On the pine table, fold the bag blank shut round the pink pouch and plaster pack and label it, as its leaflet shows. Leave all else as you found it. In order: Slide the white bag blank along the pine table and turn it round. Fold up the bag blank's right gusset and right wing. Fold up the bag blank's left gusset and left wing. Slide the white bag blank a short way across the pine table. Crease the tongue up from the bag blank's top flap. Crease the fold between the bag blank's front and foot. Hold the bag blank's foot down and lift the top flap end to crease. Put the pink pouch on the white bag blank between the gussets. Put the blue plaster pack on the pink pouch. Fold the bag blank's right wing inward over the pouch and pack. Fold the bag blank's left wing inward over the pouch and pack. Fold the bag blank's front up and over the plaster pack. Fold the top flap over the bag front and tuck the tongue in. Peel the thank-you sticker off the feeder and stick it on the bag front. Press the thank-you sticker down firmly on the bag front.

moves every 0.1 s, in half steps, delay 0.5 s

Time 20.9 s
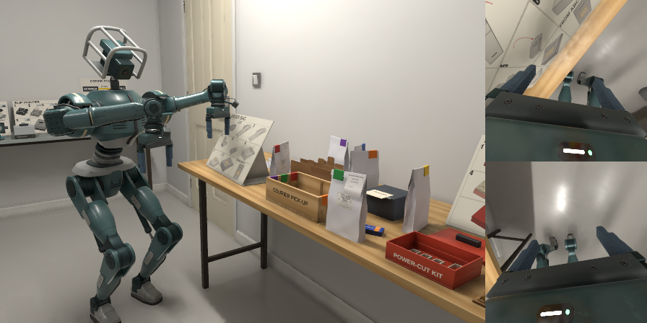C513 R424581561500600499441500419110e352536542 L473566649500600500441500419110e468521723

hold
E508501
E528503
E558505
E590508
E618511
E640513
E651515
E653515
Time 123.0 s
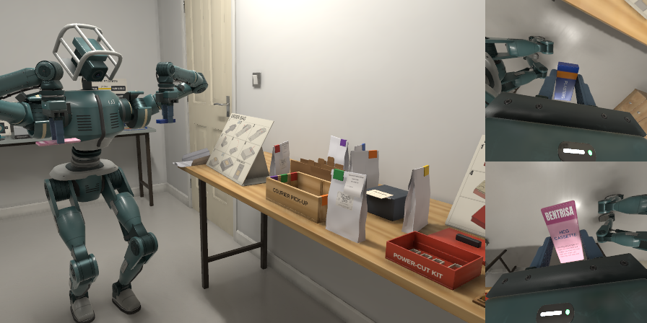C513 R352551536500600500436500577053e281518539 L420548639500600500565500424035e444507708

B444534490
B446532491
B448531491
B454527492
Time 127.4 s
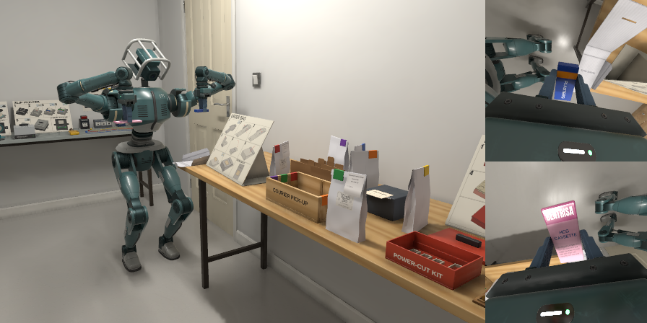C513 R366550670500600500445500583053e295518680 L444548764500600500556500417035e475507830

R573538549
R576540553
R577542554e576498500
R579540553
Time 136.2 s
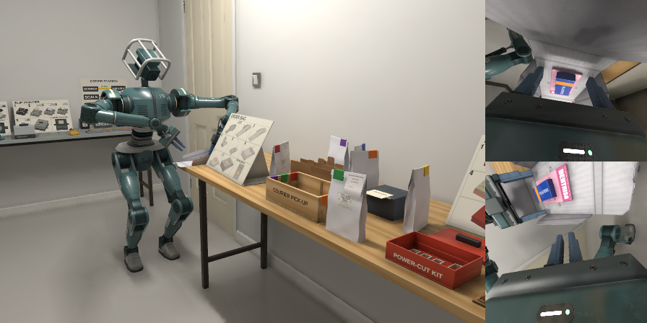C513 R420596731559571538441571462001e323543675 L459609732457586473554500416083e482541820

R516504511
hold
hold
hold
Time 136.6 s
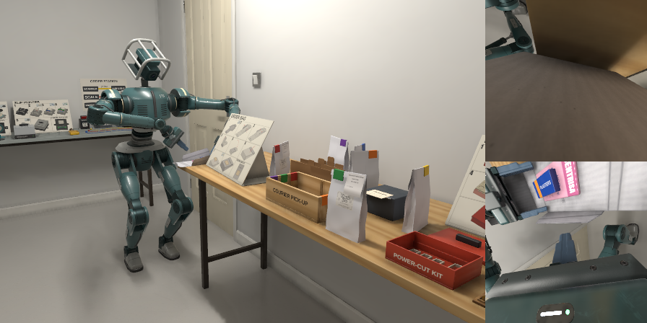C513 R425598737560571538441571461000e331545677 L460610733451582469554500416083e482543821

hold
hold
hold
R503502498
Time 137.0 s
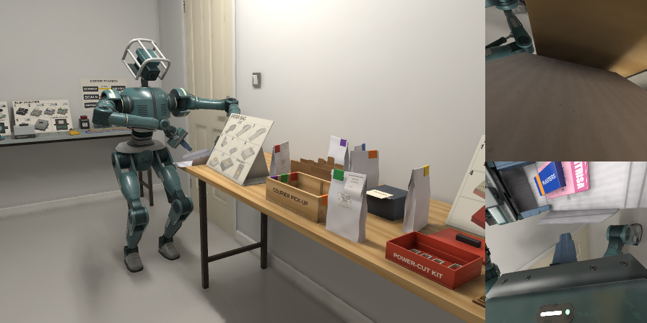C513 R428598739560571538441571462000e334546678 L460610732451581469554500416083e482544821

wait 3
R510508487
R522514473
R527514464e506496501
R528510461
R530508457
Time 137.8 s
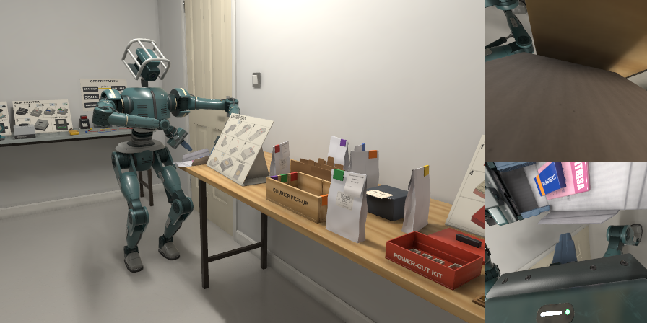C513 R428598739560571538441571462000e334546678 L460610732451581469554500416083e482544821

R527510456
R522516466
R512524483
R505524494
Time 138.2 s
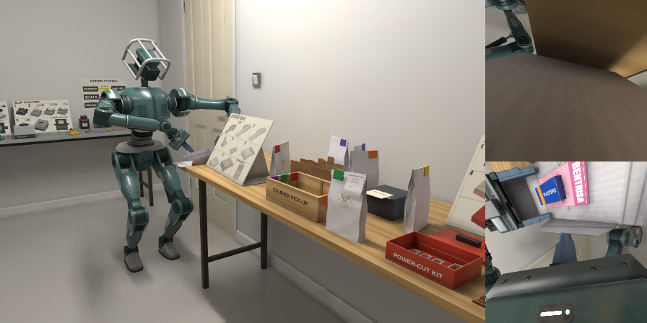C513 R432601733559571538441571462000e335546678 L460610732451581469554500416083e482544821

R500520500
R495516506
R493510510
hold
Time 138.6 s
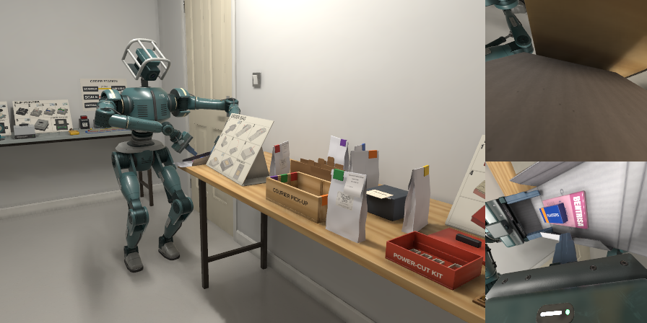C513 R437603726559571539441571462000e336549679 L460610732451581469554500416083e482544821

hold
hold
R504492495
R507480487
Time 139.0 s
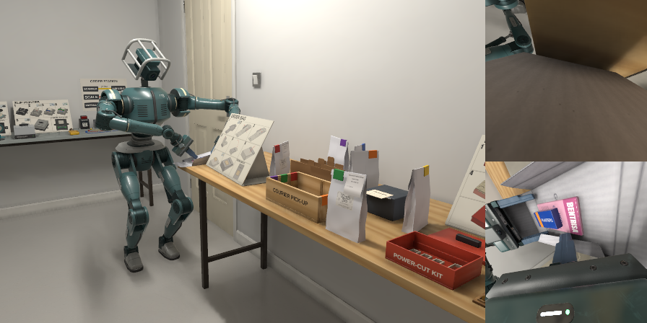C513 R437607727560570538441571462000e336550679 L460610732451581469554500416083e482544821

R509464485
R509458483
R519462465
R528472445
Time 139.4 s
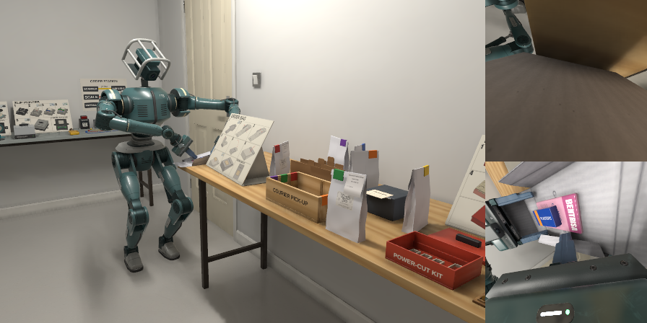C513 R437606726560570538441571462000e336550679 L460610732451581469554500416083e482544821

R540484431
R549494422
R548504428
R542508440
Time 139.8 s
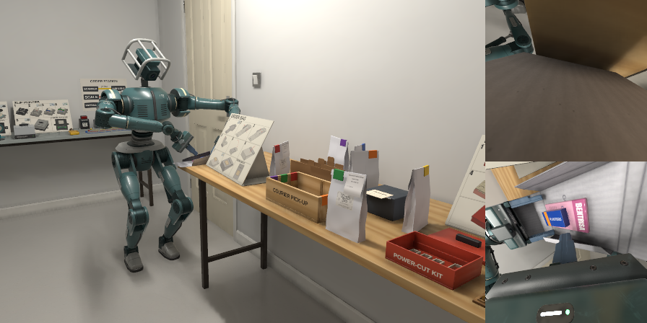C513 R438599723560571538441571461000e336547678 L460610732451581469554500416083e482544821

R534514456
R526516472
R513512487
R505504496
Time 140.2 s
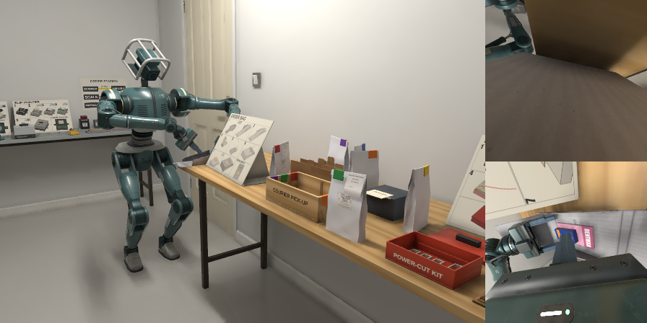C513 R447596708559571539441571462000e341550681 L460610732451581469554500416083e482544821

hold
hold
hold
R496508508
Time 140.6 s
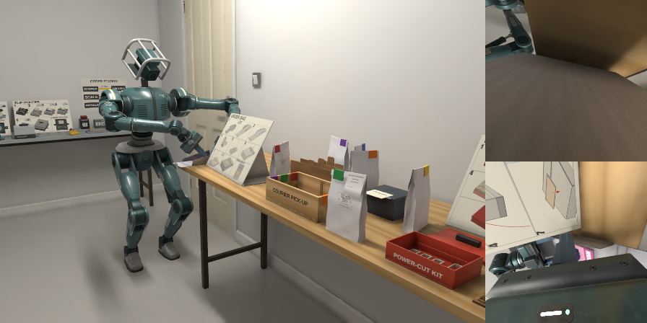C513 R453598699559571539441571462000e346553684 L460610732451581469554500416083e482544821

R490514520
R483514531e483494491
R477510538
R475508540
R475512540
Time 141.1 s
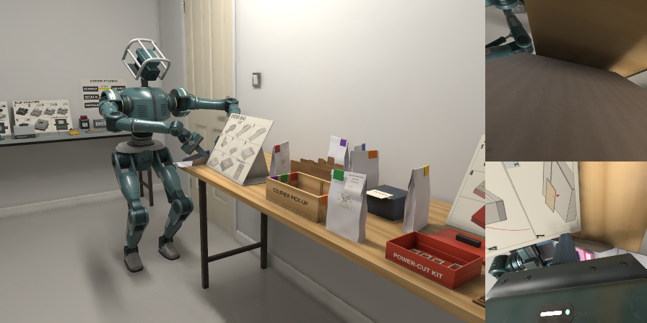C513 R453599700559571539441571462000e346553683 L460610732451581469554500416083e482544821

R480518533
R488524517
R496526505
R502522499
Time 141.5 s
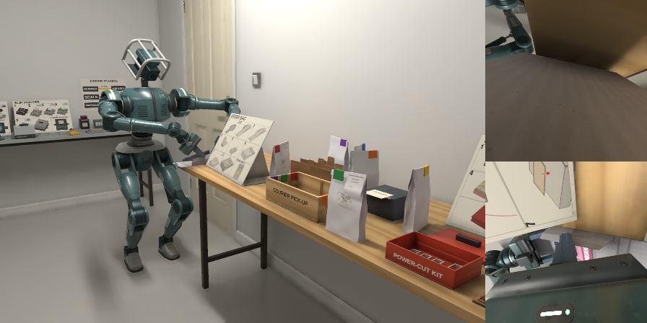C513 R448601707560571538441571462000e342552681 L460610732451581469553500415083e482544821

R507516492
R509510488
hold
R505506491
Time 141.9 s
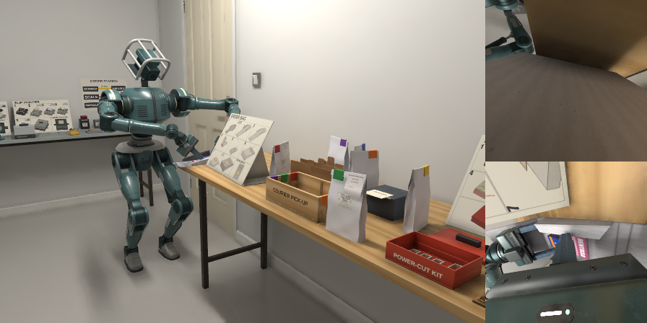C513 R446605712560570538441571462000e340553681 L460610732451581469553500415083e482544821

R504506492
hold
hold
R498492501
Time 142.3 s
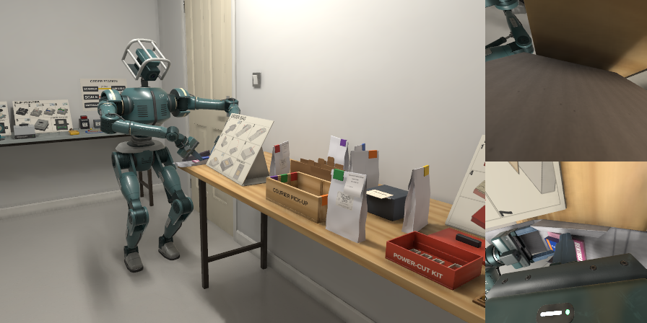C513 R446607711559570539441571462000e340555681 L460610732451581469554500416083e482544821

R491478507
R481470505
R468470494
R441482482
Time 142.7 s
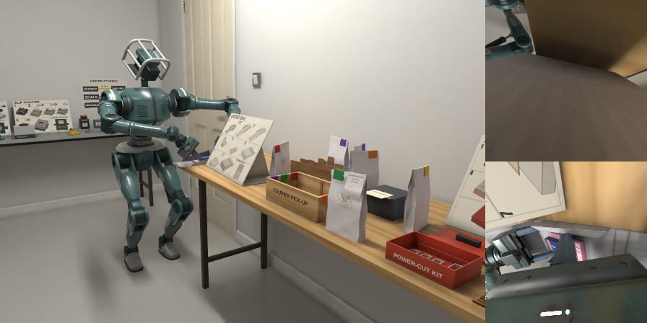C513 R446606711559570539441571462000e341555681 L460610732451581469554500416083e482544821

R420496476
R422514477
R437526483e438502492
R459532489e460508498
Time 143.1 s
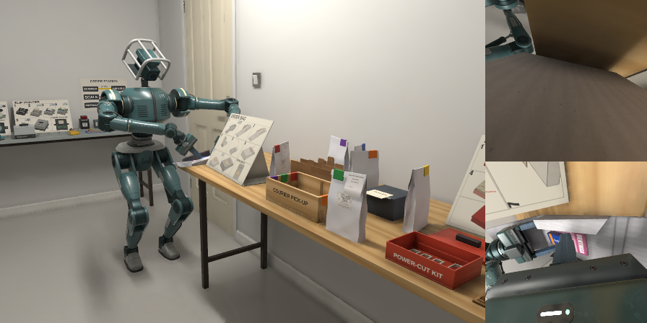C513 R442601712559571538441571462000e336551679 L460610732451581469554500416083e482544821

R481534495e483512501
R494536499e500516503
R499534498
R502520499
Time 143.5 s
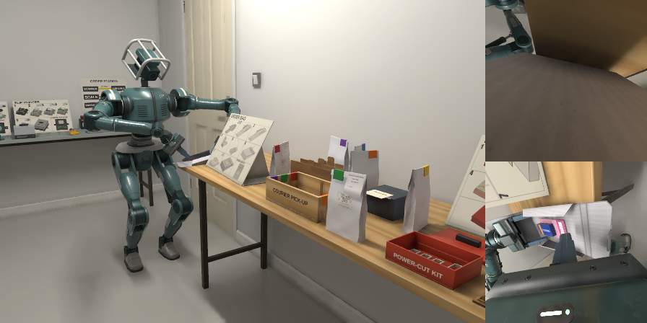C513 R424604707560571538441571462000e320551676 L460610732451581469554500416083e482544821

R502512499
hold
hold
hold
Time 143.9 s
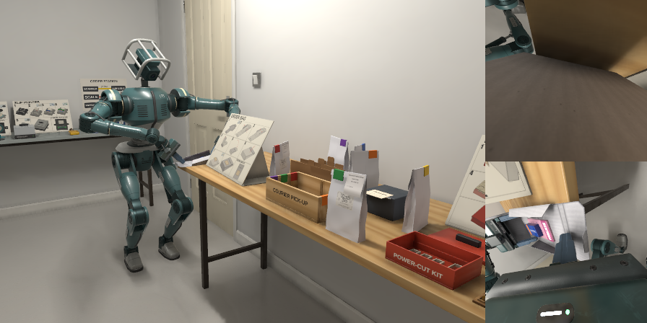C513 R423609706560570539441571462000e318554676 L460610732451581469554500416083e482544821

L508498507502500499496
L517478512502502499485
L527454515500504497500e501476517
L531442517499508496480e501472517
L534442522497520490500e501474512
L536448523498532484481
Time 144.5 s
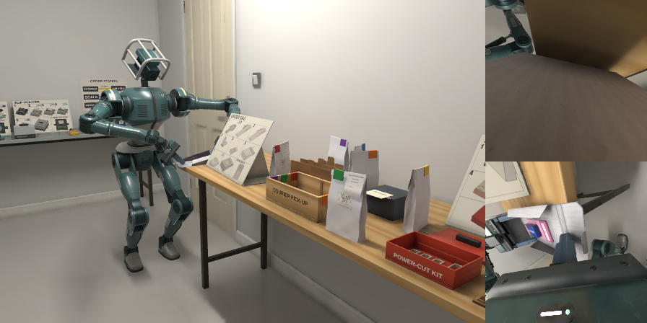C513 R423610706560570539441571462000e317554676 L460610733451582469554501416082e482544821

L537454522498538484500
L537454522498540484482
L537454522497540482500
L537456522497538482486
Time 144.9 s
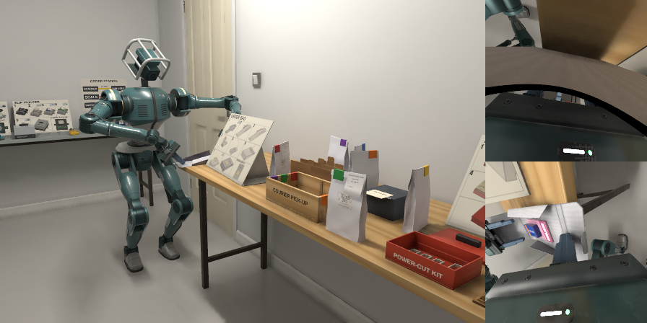C513 R423610706560570539441571462000e317554676 L468597738453584473544496410049e482538825

L538460523497540482500
L538462523497544480494
L540464525496550478500
L542464528496556475496
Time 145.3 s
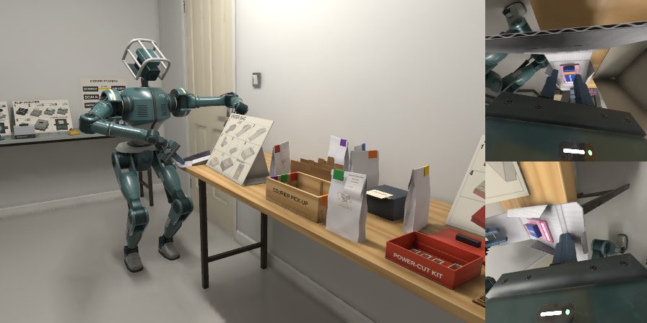C513 R423610706560570539441571462000e317554676 L476587743458589484515490402022e482534824

L542464528496558475500e497476502
L544464527496558475495e496476505
L546472527496556475500e497484512
L550482529496558475500
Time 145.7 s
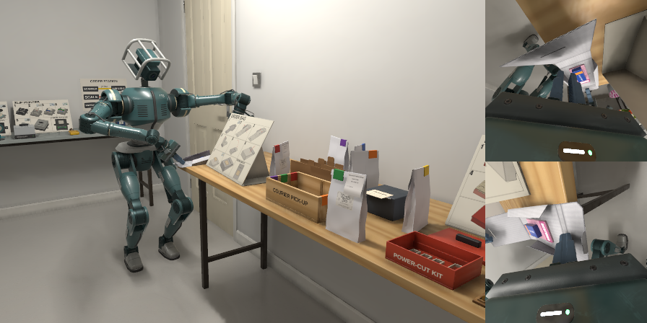C513 R423610706560570539441571462000e317554676 L484579747467594493483487402012e482531823

L560508535494554476500
L561538536495546481500
L540556525497532487500
L513560507498516491500
